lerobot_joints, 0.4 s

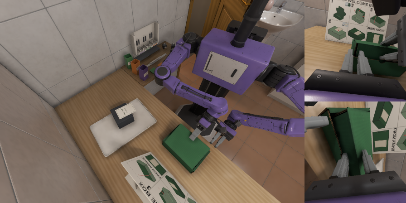R joints 79 8 87 103 -8 124 -30, 494 53 109, 69 -13 -71, 70 -13 70, 38. L joints 107 42 26 138 -63 106 99, 463 160 104, 98 -18 -12, -18 -98 -1, 16. Torso joints 715. Base. Camera 830 35 844, -44 -34 -83, -59 80 -2
{"right_j1.pos": 79.2, "right_j2.pos": 7.8, "right_j3.pos": 86.9, "right_j4.pos": 103.0, "right_j5.pos": -7.9, "right_j6.pos": 124.1, "right_j7.pos": -30.5, "right_grip.pos": 40, "left_j1.pos": 106.6, "left_j2.pos": 42.5, "left_j3.pos": 25.9, "left_j4.pos": 138.3, "left_j5.pos": -63.2, "left_j6.pos": 105.7, "left_j7.pos": 98.7, "left_grip.pos": 17, "t1.pos": 715.0, "forward.pos": 0.0, "left.pos": 0.0, "turn_left.pos": 0.0}

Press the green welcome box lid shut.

{"right_j1.pos": 76.4, "right_j2.pos": 8.5, "right_j3.pos": 95.3, "right_j4.pos": 98.9, "right_j5.pos": 5.2, "right_j6.pos": 123.4, "right_j7.pos": -37.3, "right_grip.pos": 58, "left_j1.pos": 106.6, "left_j2.pos": 42.5, "left_j3.pos": 25.9, "left_j4.pos": 138.3, "left_j5.pos": -63.2, "left_j6.pos": 105.7, "left_j7.pos": 98.7, "left_grip.pos": 17, "t1.pos": 714.9, "forward.pos": 0.0, "left.pos": 0.0, "turn_left.pos": 0.0}
